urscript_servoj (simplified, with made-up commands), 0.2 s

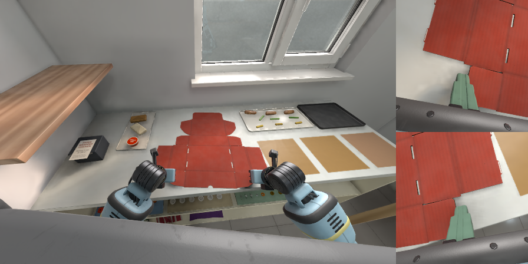R joints 24 31 -26 124 20 -91 35, 424 -222 29, 44 6 -90, 7 -100 -3, 0. L joints 17 12 -25 127 -2 -99 32, 398 171 28, 45 3 -89, 8 -100 1, 0. Torso joints 482. Base. Head 5 46. Camera 139 7 585, 69 6 -72, 9 -100 0
right: servoj([0.4181, 0.5403, -0.4594, 2.1636, 0.3521, -1.5848, 0.6031])
right: rq_move(255)
left: servoj([0.3032, 0.2132, -0.4432, 2.2101, -0.0337, -1.7361, 0.5543])
left: rq_move(255)
set_torso([0.482])
set_base([0.000, 0.000, 0.0000])
set_head([0.0859, 0.8029])

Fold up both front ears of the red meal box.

right: servoj([0.4122, 0.5231, -0.4913, 2.1386, 0.2996, -1.5678, 0.6093])
right: rq_move(254)
left: servoj([0.2950, 0.2051, -0.4678, 2.1688, -0.0716, -1.7032, 0.5693])
set_base([0.000, 0.000, 0.0001])
set_head([0.0846, 0.8003])
